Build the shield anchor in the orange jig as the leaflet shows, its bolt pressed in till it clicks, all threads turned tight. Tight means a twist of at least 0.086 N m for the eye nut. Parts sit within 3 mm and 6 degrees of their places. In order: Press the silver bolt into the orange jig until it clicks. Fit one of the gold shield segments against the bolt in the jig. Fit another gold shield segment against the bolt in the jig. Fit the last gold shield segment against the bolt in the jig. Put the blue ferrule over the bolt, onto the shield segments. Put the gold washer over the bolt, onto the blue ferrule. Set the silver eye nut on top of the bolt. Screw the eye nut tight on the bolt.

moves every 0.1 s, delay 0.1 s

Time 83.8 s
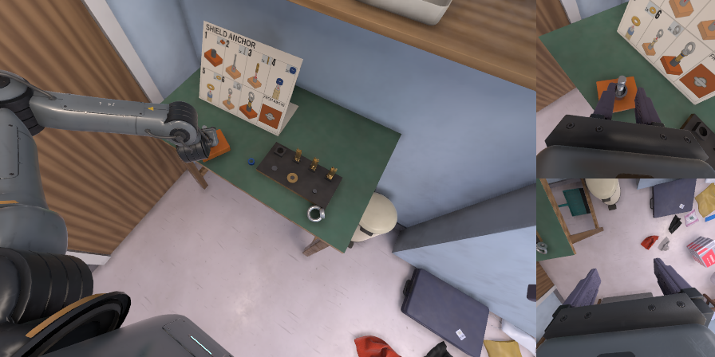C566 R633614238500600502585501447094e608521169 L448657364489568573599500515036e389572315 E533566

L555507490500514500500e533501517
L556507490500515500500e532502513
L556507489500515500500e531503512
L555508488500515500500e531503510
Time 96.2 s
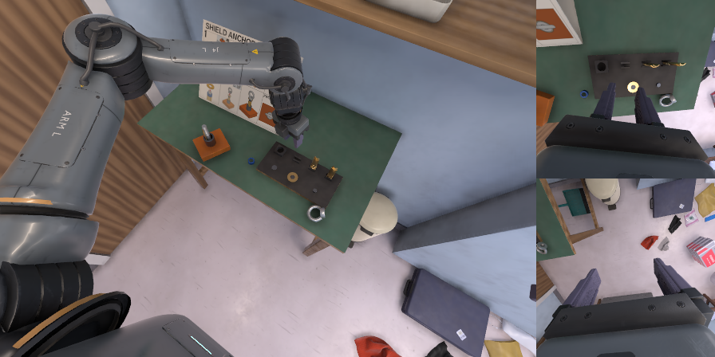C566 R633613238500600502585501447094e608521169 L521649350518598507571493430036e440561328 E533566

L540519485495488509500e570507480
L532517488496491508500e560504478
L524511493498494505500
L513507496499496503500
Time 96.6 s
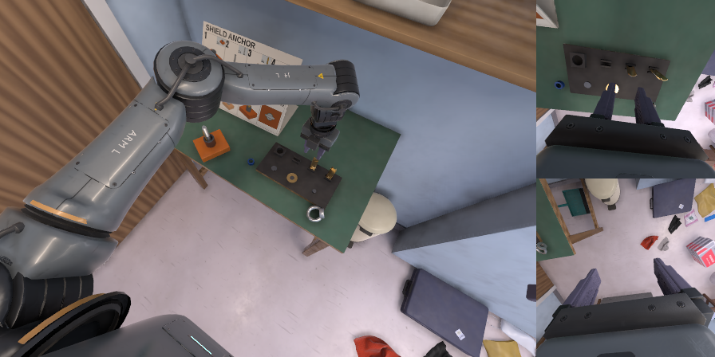C566 R633614238500600502585501447094e608521169 L540658344502600501583499445036e470565320 E533566

L505502499
hold
L500500501500500500500
hold
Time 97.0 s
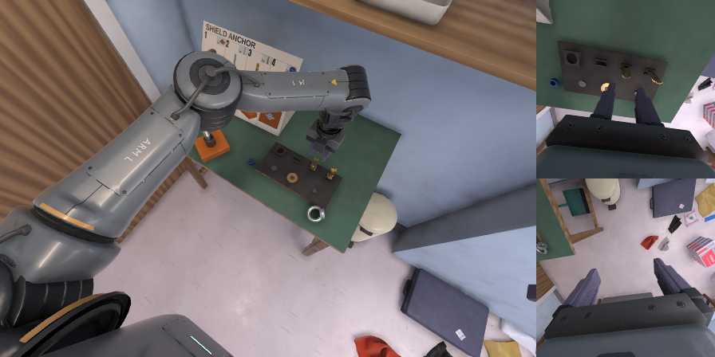C566 R633614238500600502585501447094e608521169 L542659343500600500585500447036e477567316 E533566

hold
hold
L500511500
L500521500
L500524500
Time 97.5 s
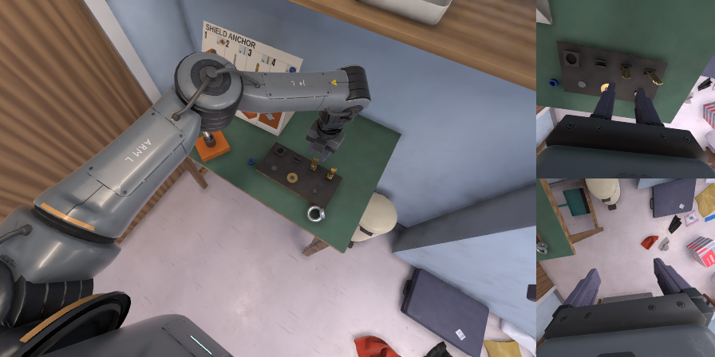C566 R633614238500600502585501447094e608521169 L542661343500600500585500447036e478568316 E533566

L500521501
L500519500
L500516500
L500509500
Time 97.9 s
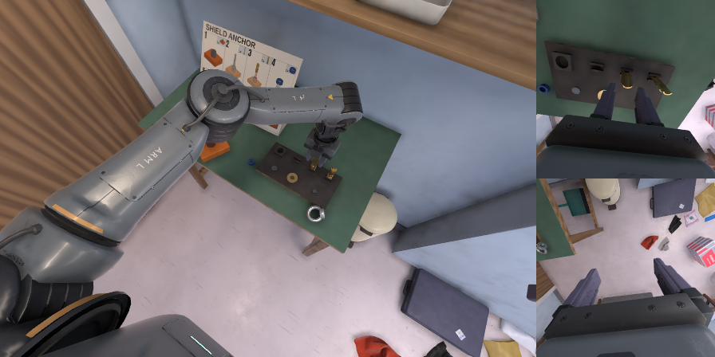C566 R633614238500600502585501447094e608521169 L542670343500600500585500447036e480574315 E533566

hold
hold
L500500500500500500491
hold
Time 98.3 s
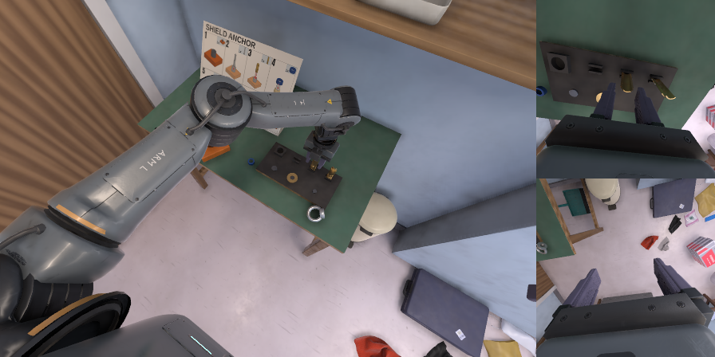C566 R633614238500600502585501447094e608521169 L542673343500600500585500447036e480575314 E533566

hold
hold
hold
hold
L500500500500500500490
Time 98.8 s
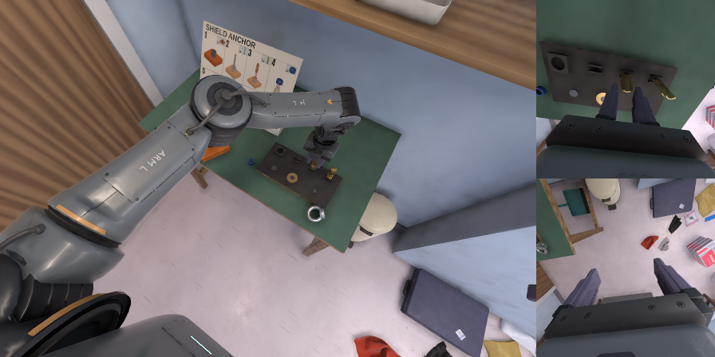C566 R633614238500600502585501447094e608521169 L542673343500600500585500447027e480576314 E533566

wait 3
L500500500500500500495
hold
hold
L500491500
L498481500
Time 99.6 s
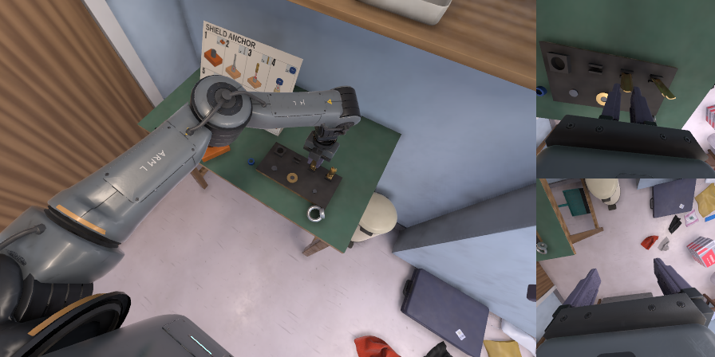C566 R633614238500600502585501447094e608521169 L542673343500600500585500447021e480576314 E533566

L490477503501497500500
L479479504501493500500
L465486506500488500500
L455494509500484500500e454489521
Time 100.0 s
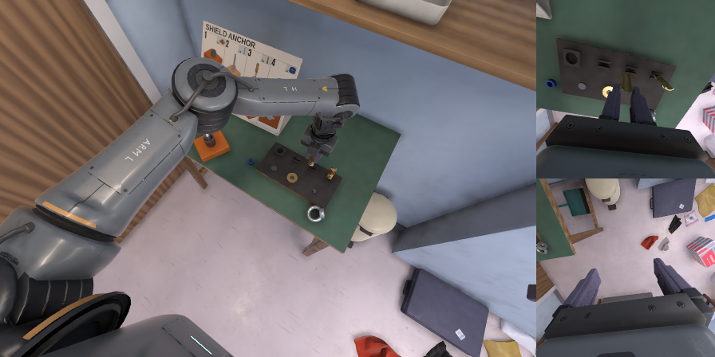C566 R633614238500600502585501447094e608521169 L538664344500600501587500451021e473570319 E533566

L450497510501483500500e451487518
L449497509501483500500e450490514
L449498509500483500500
L450498509500483500500
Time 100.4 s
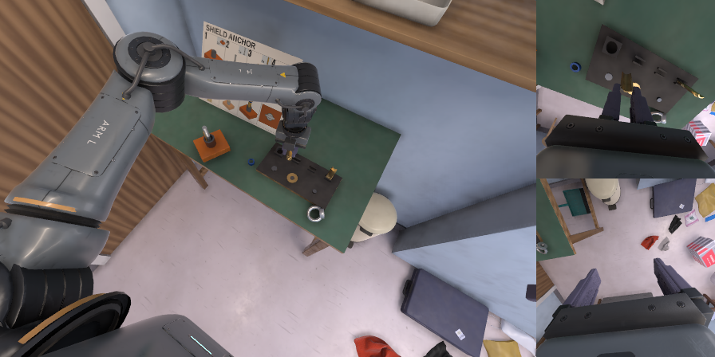C566 R633614238500600502585501447094e608522169 L519663347500600502596501471021e451566327 E533566

L451497510501483500500
L450497509501483501500
L449498509500484501500
L450498510501484500500
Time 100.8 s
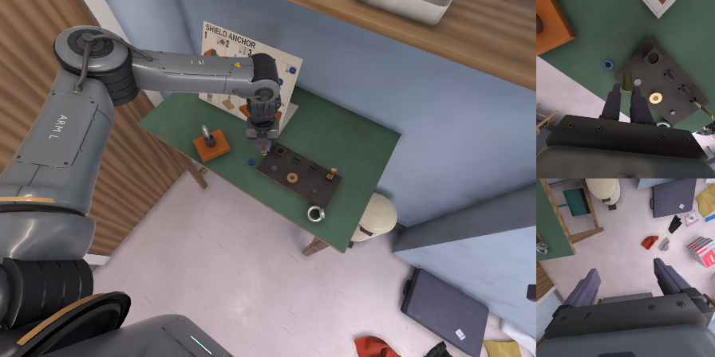C566 R633614238500600502585501447094e608521169 L494661352499600503600501501021e430565328 E533566

L450497510501483500500e457497493
L449497509501483500500e457497490
L449498509501483500500e458499488
L450498509500483500500
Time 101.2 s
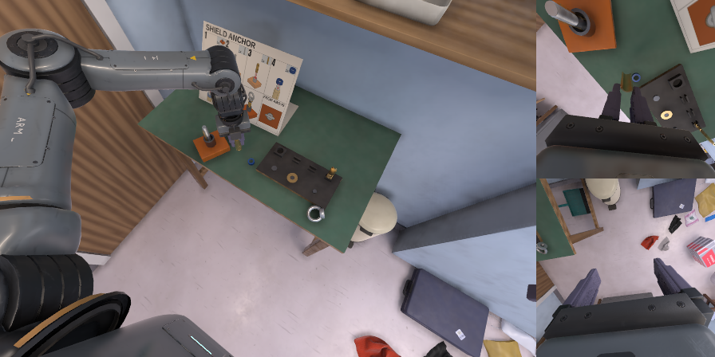C566 R633613238500600502585501447094e608521169 L472659356499600505597500526021e410564325 E533566

L455497512500485500500
L461498514501488501500
L474498514501494501500
L487498513500498500500
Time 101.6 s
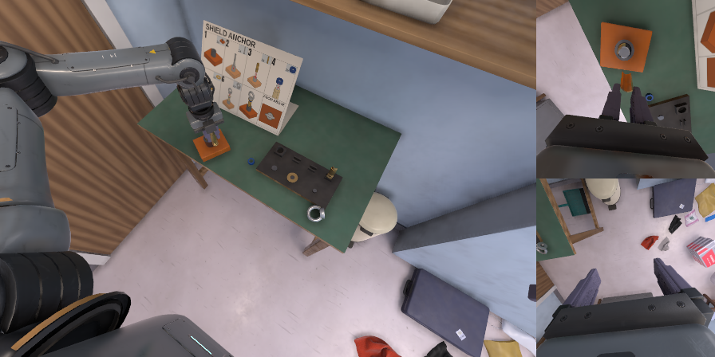C566 R633613238500600502585501447094e608521169 L451658360497600505588500547021e396565319 E533566

L495499509
hold
L500500500
L500500500
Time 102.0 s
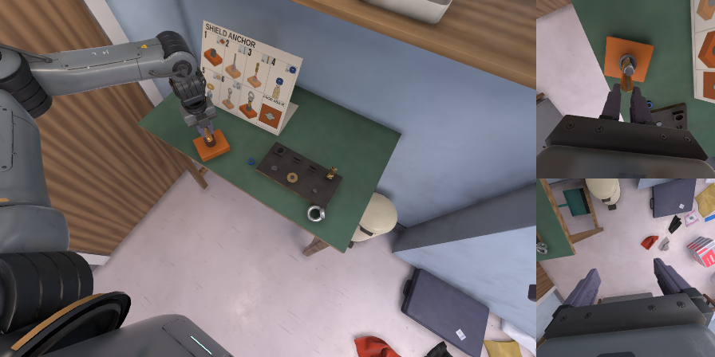C566 R633613238500600502585501447094e608521169 L448658364497600505587500549021e395565319 E533566

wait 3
L499500501
L498500503
L497500505
L498500505501500500500
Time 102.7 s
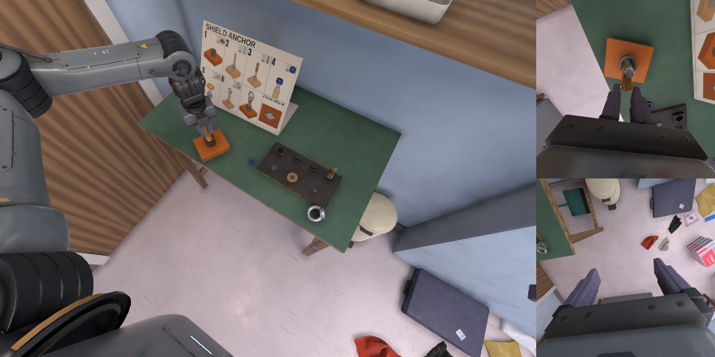C566 R633613238500600502585501447094e608521169 L447658365497600505587500549021e395565319 E533566

L498501504
L498502503
L499504502
L500505501
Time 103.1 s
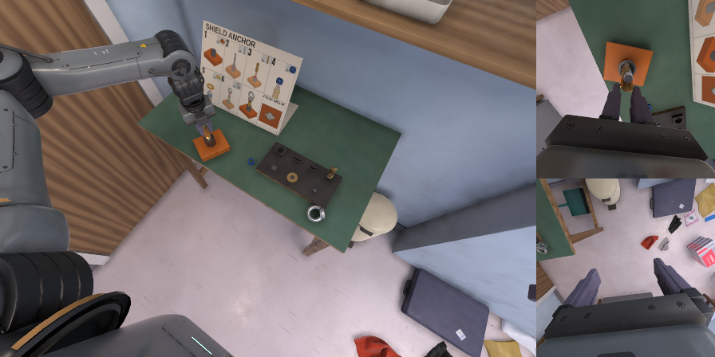C566 R633613238500600502585501447094e608521169 L446659367497600505587500549021e395565319 E533566

L500505500
L500505500
L500505500
L500505500
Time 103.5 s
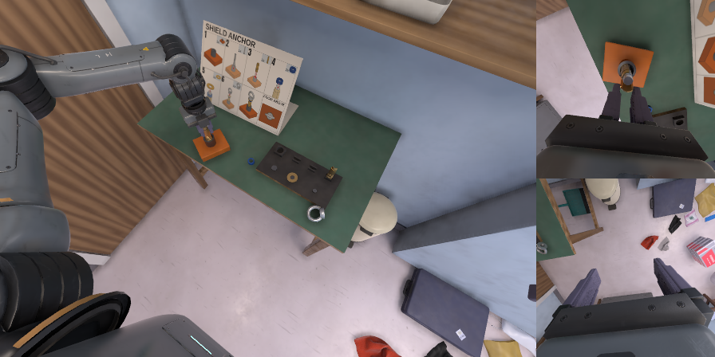C566 R633613238500600502585501447094e608521169 L446661367497600505587500549021e396566319 E533566

L500505500
L500505501
L500505501
L500505500
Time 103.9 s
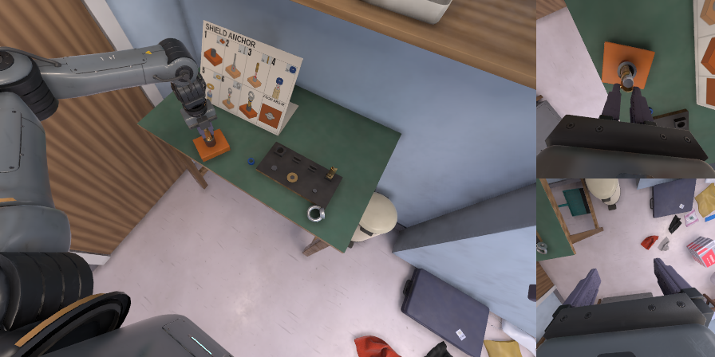C566 R633613238500600502585501447094e608521169 L446663367497600506587500549021e396567319 E533566

L500505499
L500505500
L500505500
L500505500
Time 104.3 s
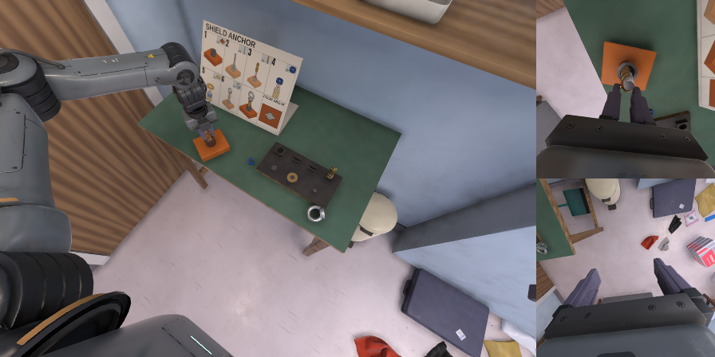C566 R633613238500600502585501447094e608521169 L446666367497600505587500549021e396568320 E533566

L500504500
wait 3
L500501499500500500510
hold
hold
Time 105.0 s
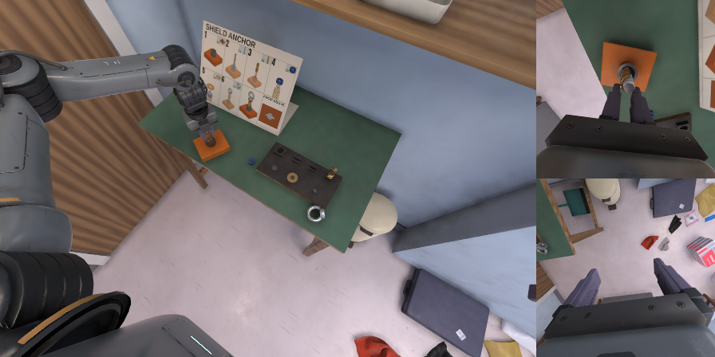C566 R633613238500600502585501447094e608521169 L446667367497600506587500549021e397568320 E533566

hold
hold
hold
L502495498
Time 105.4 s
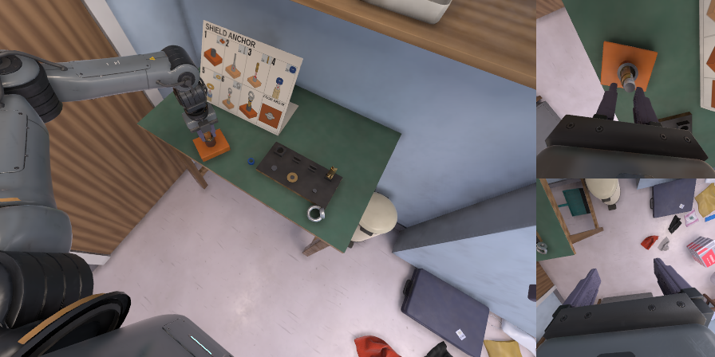C566 R633613238500600502585501447094e608521169 L446667367497600506587500549031e397568320 E533566

L504487494e499492498
L510482490500498500505
L518483488500493500500
L525490488500488500500
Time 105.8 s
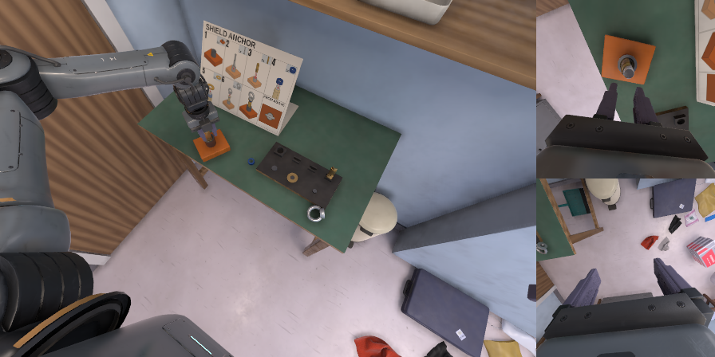C566 R633614238500600502585501447094e608521169 L449662363497600506586500551031e396566319 E533566

L531496490499484499500
L533499490499482499500
L533499491500482499500
L532500490500482500500
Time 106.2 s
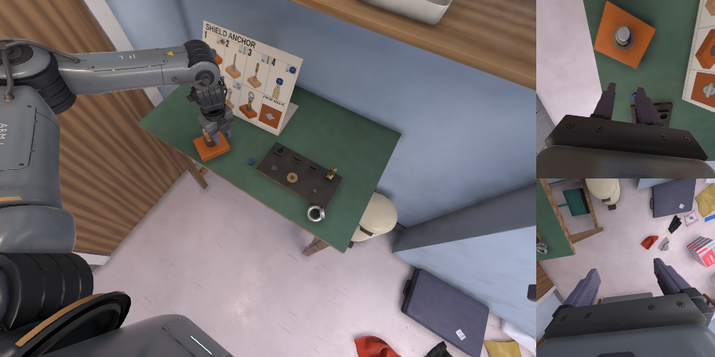C566 R633614238500600502585501447094e608521169 L463660359497600505571499571036e403566323 E533566

L533500490500482500500e529495508
L534500491500482499500e531488507
L533499492500482499500e530489506
L532500491500482499500e528495504
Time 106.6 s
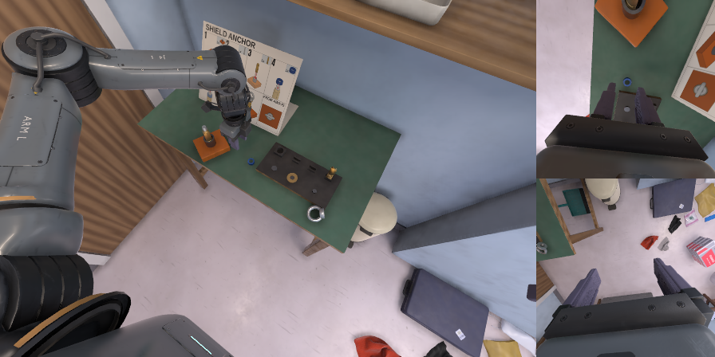C566 R633614238500600502585501447094e608521169 L477660355496600504549499587036e416564326 E533566

L533500491500482499500e527500504
L532500490500482499500e529499502
L533499491500482499500e530493501
L532500491500482500500
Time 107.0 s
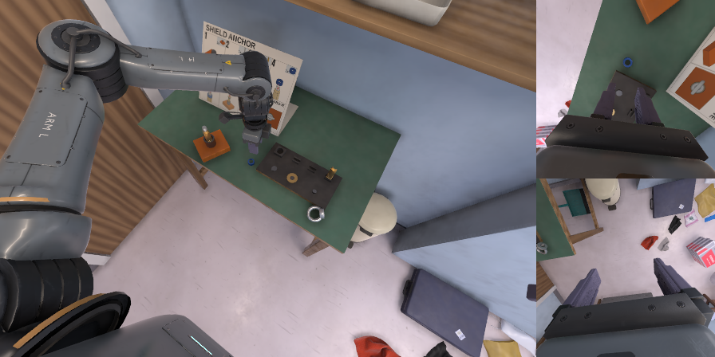C566 R633614238500600502585501448094e608521169 L490660352497600503526498597036e428563328 E533566

L533498492500482499500
L533501490500482499500e529501498
L533500490500482499500e532495496
L533499491500482499500
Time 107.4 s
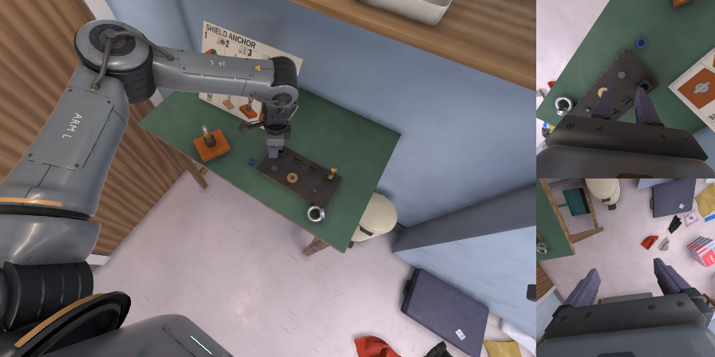C566 R633614238500600502585501447094e608521169 L507660347497600502495498600036e442563328 E533566

L532499491500482499500
L532500491500482499500e530503493
L533500491500482499500e532498491
L533500491500482499500e531500490
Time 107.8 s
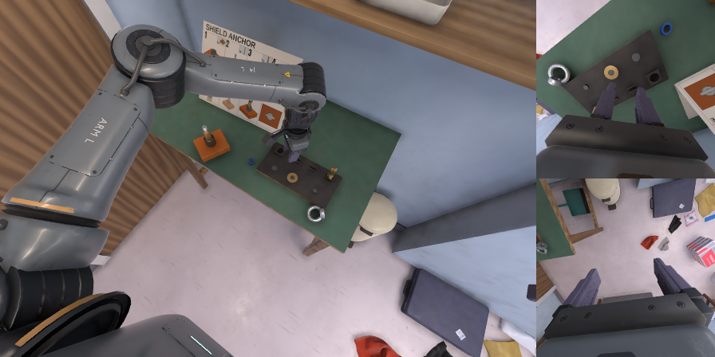C566 R633614238500600502585501447094e608521169 L519660344498600501471498596036e455563326 E533566

L533500491500482499500
L533500491500482499500
L533500491500482499500
L533500491500482499500e531503483
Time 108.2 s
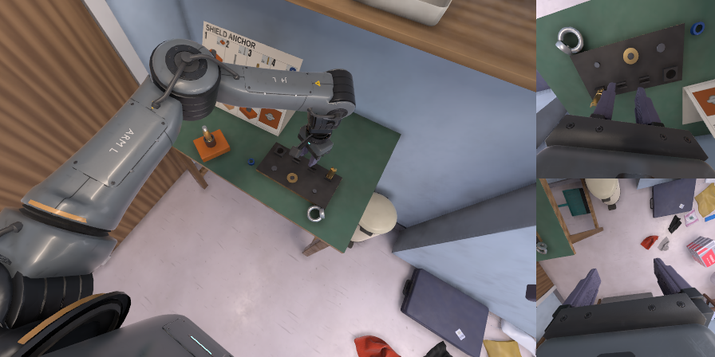C566 R633614238500600502585501447094e608522169 L534660340498600500446499584036e469565321 E533566

L533500490500483500500e534500482
L532498491501483499500e532504479
Re500499500 L530499492500484499500e529508479
L524500494500487499500
